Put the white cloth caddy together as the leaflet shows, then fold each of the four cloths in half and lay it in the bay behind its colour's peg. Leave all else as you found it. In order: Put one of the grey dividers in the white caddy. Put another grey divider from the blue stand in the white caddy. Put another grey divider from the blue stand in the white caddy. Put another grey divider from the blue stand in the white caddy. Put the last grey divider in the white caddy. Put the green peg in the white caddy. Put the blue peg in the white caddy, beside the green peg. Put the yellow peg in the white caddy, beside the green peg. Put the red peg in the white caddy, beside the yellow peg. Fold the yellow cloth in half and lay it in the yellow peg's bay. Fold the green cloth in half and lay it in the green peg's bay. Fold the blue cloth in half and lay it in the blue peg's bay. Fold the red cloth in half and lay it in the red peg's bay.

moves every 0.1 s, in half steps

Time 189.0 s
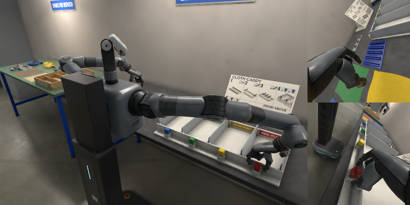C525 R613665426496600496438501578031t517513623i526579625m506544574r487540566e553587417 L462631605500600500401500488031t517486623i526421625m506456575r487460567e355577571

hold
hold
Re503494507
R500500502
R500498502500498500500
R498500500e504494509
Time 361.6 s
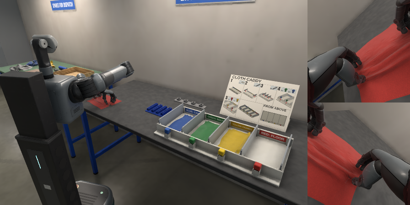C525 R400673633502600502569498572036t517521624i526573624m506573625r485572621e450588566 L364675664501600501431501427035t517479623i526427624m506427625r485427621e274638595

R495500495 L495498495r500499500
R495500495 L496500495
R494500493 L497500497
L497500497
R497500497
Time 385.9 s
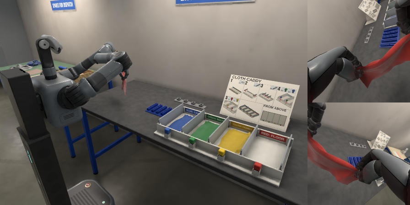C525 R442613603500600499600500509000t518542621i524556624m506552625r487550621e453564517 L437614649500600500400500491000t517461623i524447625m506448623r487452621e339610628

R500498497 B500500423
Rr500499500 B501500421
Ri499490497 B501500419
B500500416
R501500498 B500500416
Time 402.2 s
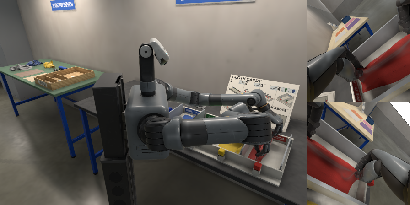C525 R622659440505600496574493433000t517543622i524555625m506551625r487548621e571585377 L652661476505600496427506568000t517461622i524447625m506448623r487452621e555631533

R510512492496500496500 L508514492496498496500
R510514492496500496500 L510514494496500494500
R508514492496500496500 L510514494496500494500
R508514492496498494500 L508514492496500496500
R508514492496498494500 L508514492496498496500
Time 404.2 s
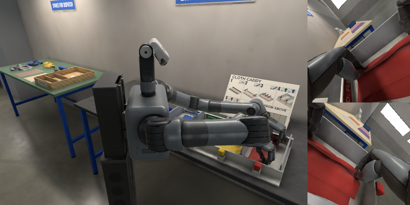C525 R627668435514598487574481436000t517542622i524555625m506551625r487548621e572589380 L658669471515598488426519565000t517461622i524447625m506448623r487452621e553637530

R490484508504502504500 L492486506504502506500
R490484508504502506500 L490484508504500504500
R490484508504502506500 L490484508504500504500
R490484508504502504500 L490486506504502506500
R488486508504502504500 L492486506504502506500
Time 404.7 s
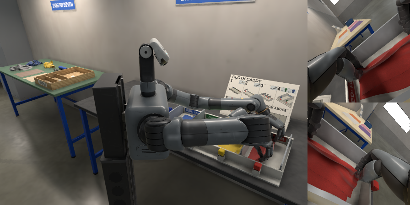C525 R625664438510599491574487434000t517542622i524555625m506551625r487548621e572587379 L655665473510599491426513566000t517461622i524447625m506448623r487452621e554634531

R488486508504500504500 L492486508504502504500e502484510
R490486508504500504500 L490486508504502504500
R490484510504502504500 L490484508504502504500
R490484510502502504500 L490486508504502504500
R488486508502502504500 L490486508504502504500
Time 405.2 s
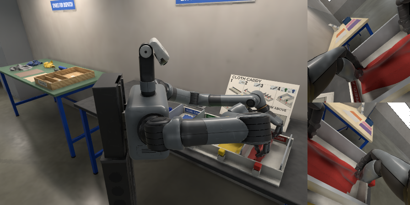C525 R621660440506600495573492433000t517543622i524555625m506551625r487548621e571585378 L652662476506600495427508568000t517461622i524447625m506448623r487452621e554631534

R488486508504502504500 L490486506
R490484508504502504500 L490484506502500504500
R488486508502500504500 L490488508504500504500
R488486510502500504500 L490488510504502504500
R488486510 L488488510
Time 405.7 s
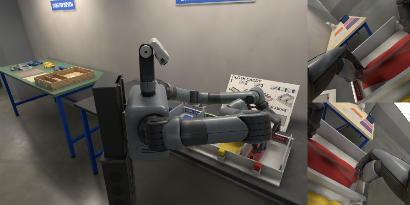C525 R618656443502600498573497432000t517543622i524555625m506551625r487548621e571584378 L649658478502600498427503569000t517461622i524447625m506448623r487452621e554629536

R488486510502502502500 L488488508502500502500
R488488510504502502500 L488490510502500504500
R488488510 L490488510
R488488508502500502500 L490488508502502502500
R486490510 L486492510
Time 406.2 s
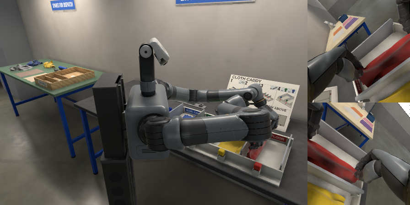C525 R615652446501600500572500431000t517543622i524555625m506551625r487548621e571583378 L646655480500600500428500569000t517461622i524447625m506448623r487452621e553628538

R486492510e500490510 L486494512
R486494512 L488496510
R490496510 L490500508
R492500506 L492502506
hold
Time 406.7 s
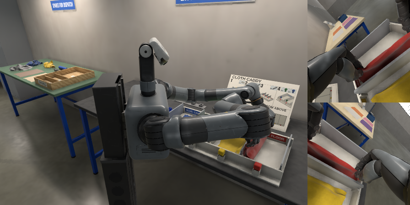C525 R612651448500600500572500431000t517543622i524555625m506551625r487548621e571581380 L643654483500600500428500570000t517461622i524447625m506448623r487452621e550628541

hold
hold
R500504500500502500500 L502502498
R502508498 L504506498
R506512496 L506510496500500498500
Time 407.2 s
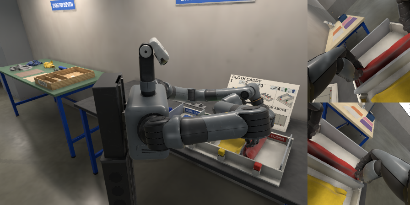C525 R612652448500600500572500430000t517543622i524555625m506551625r487548621e571582380 L643655483500600500428500569000t517461622i524447625m506448623r487452621e551628541

R510514494500500502500 L508512492
R510514492 L508514490
R510512490 L510512490
R510512490498500498500 L510510492500498498500
R510512490 L510510492
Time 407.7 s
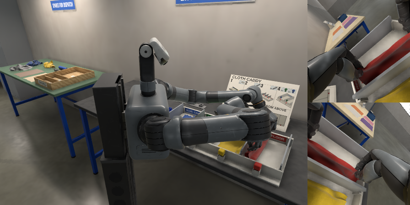C525 R614656446500600499572500430000t517543622i524555625m506551625r487548621e571584380 L646658481501600500428501569000t517461622i524447625m506448623r487452621e552629538

R510512492498498498500 L510512492498500498500
R512512492498498496500 L510512492496500498500
R510512490 L510512490
R510512490498500498500 L510510492498500496500
R512512490498500496500 L510510490498500496500
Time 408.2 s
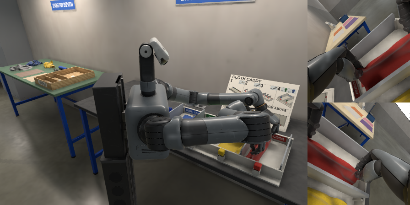C525 R618659443502600498572497431000t517543622i524555625m506551625r487548621e571586379 L649662478503600498428504569000t517461622i524447625m506448623r487452621e553630536

R510512492498500496500 L508512492498498496500
R510512492496500496500 L510510492496498496500
R510512492496498496500 L510512492496498496500
R510512490 L510512492
R510512490498498496500 L508510490496500496500
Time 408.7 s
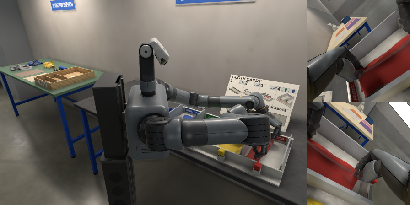C525 R621663441505600495573493432000t517543622i524555625m506551625r487548621e572587379 L652665476506600495427507568000t517461622i524447625m506448623r487452621e553632534

R512512490496498496500 L510508490
R510512492496500496500 L510510494496498496500
R510512492496500496500 L510510494496498494500
R510512490496498496500 L508512492496498496500
R510512490496498496500 L508512492496498496500
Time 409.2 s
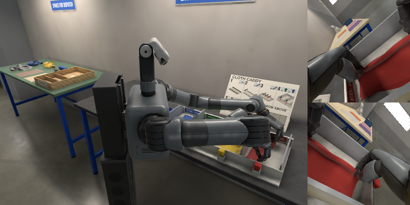C525 R624666438509599491573487433000t517543622i524555625m506551625r487548621e572589380 L655668474510599491427513567000t517461622i524447625m506448623r487452621e553634532

R510512490496498494500e500498502 L508512492496498496500
R510512492496498494500 L508510492496498494500
R510510492496498496500 L508510494496498494500
R508510492 L506508494
R506508494498498498500m500493497 L504506496498498498500
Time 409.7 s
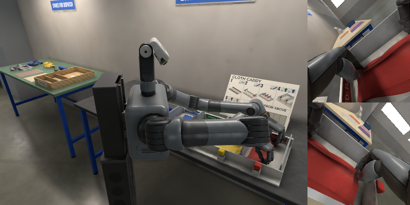C525 R627669436513598488574482435000t517542622i524555625m506551625r487548621e572590380 L657671472514598488426518565000t517461622i524447625m506448623r487452621e553636530

R504504498 L504502498
R502500500500500498500i499489496
Rm500493496
hold
Ri499489495
R502502498498500498500 L500502498498500498500
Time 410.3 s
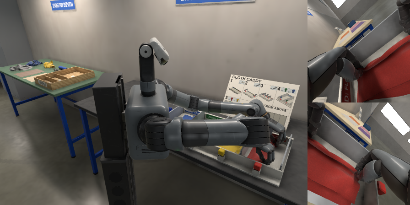C525 R628670435514598487574481435000t517542622i524555625m506551625r487548621e572590380 L658671471515598488426519564000t517461622i524447625m506448623r487452621e553637530

R504502496496498496500 L502504496496500496500
R504504494496498496500t502516494 L502504496496498496500
R506504492496498496500 L504504496496498496500
R506504492496498496500 L504504496496498496500
R506502496498498496500 L502504496496498496500
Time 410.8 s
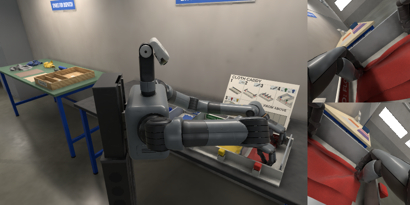C525 R629670433518597484574476437000t517543622i524556625m506552625r487548621e572591381 L659672470519597485426524563000t517461622i524447625m506448623r487452621e552638529

R502502498498498496500
L500500500498500498500
hold
hold
hold
Rt501509496i499493497m500498498r500504501 Lt502489496i499508497m500500499r500496500
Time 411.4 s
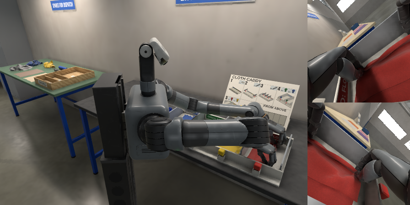C525 R630671433520597483574474438000t517543622i524556625m506552625r487548621e572591381 L659672470520596483426526562000t517461622i524447625m506448623r487452621e551639529

Rt500495499i500504499m500508499r499511501 Lt501502500i501495500m500491501r499486501
Rt500484501i501511500m500514499r499515500 Lt500512501i501488500m500487501r498483501
Rt500482502i501512500m500516500r499516499 Lt500515501i502484500m500485501r499484500
Rm500510501 Li501488500m500491501r499492499
Rm500504500 Lt500505500r500496499
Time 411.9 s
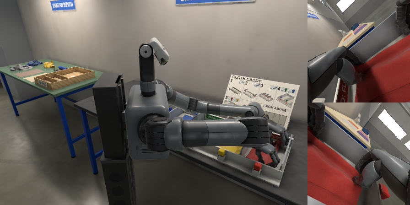C525 R630671433520597483574474438026t517526624i525568624m506568625r486568621e572591381 L659672470520597483426526562026t517475623i525432625m506432625r486432621e551639529

Ri500501500 Li500499499
Lm500499500
Lm500499500
hold
hold
Lm500499500
hold
hold
Lm500498500
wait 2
R500492500 L500492500
R500484500502500502500 L500484500502500502500t500498500m500501500r500504500
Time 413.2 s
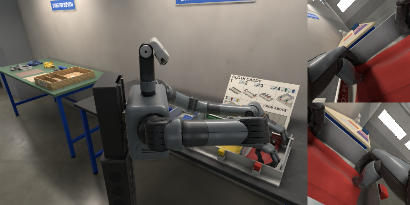C525 R630670433520597484574474438028t517525624i526569624m506569624r485568621e572591381 L659671470520597483426526562027t517475623i525431624m506431625r486432621e551639530

R500478500 L498476500t501494499i500502500m500502500r500505500
R500472500502500502500 L498472500502500502500t501491498i500504499m500503499
R498466502502498502500 L498466502502498504500t500502500i500500501m500499500r500497500
R498464502502498504500e496476494 L496462504504498504500t499505501i500498501
R498462502502500504500e496476496 L494462504504500504500
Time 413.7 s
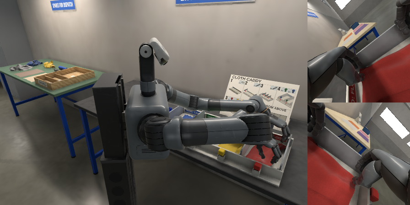C525 R629661434517598486575478438028t517525624i526569624m506569624r485568621e571586378 L658663471517598486425522562025t517474623i525432625m506431624r486432621e553636531

R496462504504500504500e494474490 L494462504504500504500
R494464504504500506500e494478490 L494464504504500506500r500499500
R494464504504500506500 L494464506504500506500
R494462506504500506500 L494462506506500506500
R492464506504500506500 L492462506506500508500
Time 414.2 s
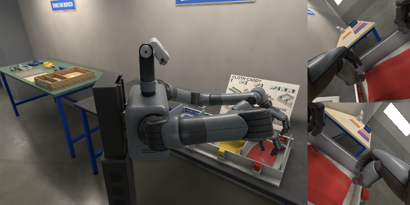C525 R627651435512599490576484437028t517525624i526569624m506569624r485568621e570580375 L656653472512599490424515563027t517475623i525431625m506431624r485431621e555631532

R492464506506500506500 L490462506506500508500
R494464506506500508500 L490464506506500506500
R494464506504500508500 L492464506506500506500
R492464506504500506500 L492464508506500508500
R492464506506500506500e492478494 L492464508506500508500
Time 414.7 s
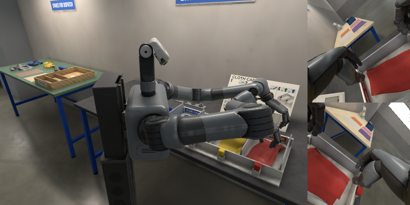C525 R625641437506600495577492437028t517525624i526569624m506569624r485568621e568576373 L654643475505600496423507563027t517475623i525431625m506431624r485431621e558624532

R492464506506500508500 L492464506506500506500
R492466506506500508500 L492466506504500506500
R494470504504500506500 L494470506504500506500
R496476504502500504500 L496476504504500504500
R496484504502500504500 L496482502502500504500
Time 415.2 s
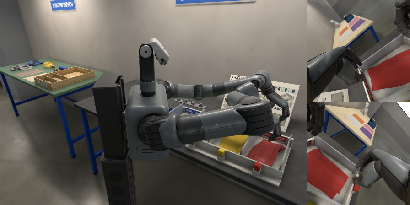C525 R623633439500600499578500437028t517525624i526569624m506569624r485568621e567572372 L652635476500600500423500563027t517475623i525431625m506431624r485431621e560619532

R498492502
R500496500
L500498500
hold
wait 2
R496498498t500495500i500505500m500506500r499506500 L494498502t500506500i501494500m500495500r500495500
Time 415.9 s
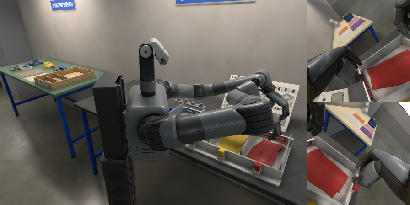C525 R623633439499600500578500437028t517524624i526569624m506569624r485569621e567572372 L651634476499600500423500563027t517475623i525431625m506431624r485431621e561618532

R490496494500498500500t500489499i501511500m500511500r499512500 L490496504502498500500t500511500i501489500m500489500r499489500
R486494490500496500500t500485499i501515500m500516500r499513501 L484494506502496500500t500516500i501485500m500485500r499488500
R482494488500494500500t500483500i502517500m500517500r499515500 L480494506500494500500t500517500i502484500m500483500r499486500
R480492486500494500500t500482500i502517500m500517500r498517500 L476492508500492500500t500518500i502483500m500483500r498483500
R478492486500494500500t500482500i502517500m500517500r498518500 L474490510500492500500t501515501i502483500m500483500r498481500
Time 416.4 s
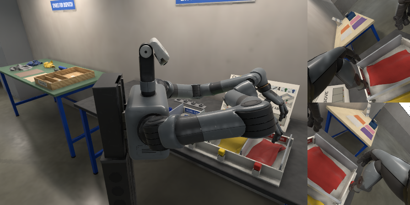C525 R618631436500600500580500440077t517501624i528594625m506594625r483593621e565571367 L646632478500600501419500559076t517499624i528406625m506407625r483408622e558619535

R476490484500492500500t500484498i501515499m500516500r499515500 L472490510500494500500t500517498i501485498m500483500r499485500e482500526
R476490484500492500500t500490498 L472490510500494500500i501491498r499491500
R476490484500492500500r499506499 L470490510500492500500r499493499
R476490484500492500500i500501500 L472490510500492500500
R476490484500492500500r500502500 L472490510500492502500
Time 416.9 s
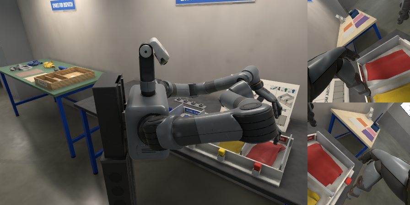C525 R612628431500600500585500447096t517488622i529605624m506607625r482606621e561569360 L638629481500600500415500553096t516513622i529396624m506393625r482393621e553620542

R476492484500492500500 L472490510500492502500
R474492484500494500500 L472488510500492500500
R474492484500494502500 L472490510500492500500
R476490484500492502500e478488476 L472490510500494500500
R476490482500492500500 L472490510500494500500
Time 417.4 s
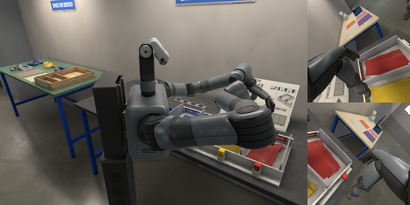C525 R605626427500600500588500453096t517487622i529605624m506607625r482607621e556567352 L631627484501600500412500547096t516513622i529396624m506393625r482393621e549621546

R476490482500492500500 L470490510500492502500
R476490484500492500500 L472490510500492502500
R476490484500492500500 L472490510500492500500
R476490484500492500500 L472490510500492500500
R476492484500494500500 L472490510502492500500
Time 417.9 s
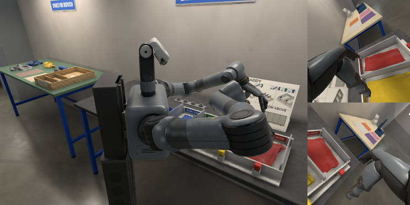C525 R598623422501600500592500460096t517487622i529605624m506607625r482607621e549566345 L623624486500600500408500540096t516513622i529396624m506393625r482393621e545621551

R476492484500494500500 L472490510502494500500
R480492486500494500500 L476490508500494500500
R482492488500494502500 L480492508500494502500
R486494492498494502500 L484494506500496502500
R490496494 L488496504500498500500
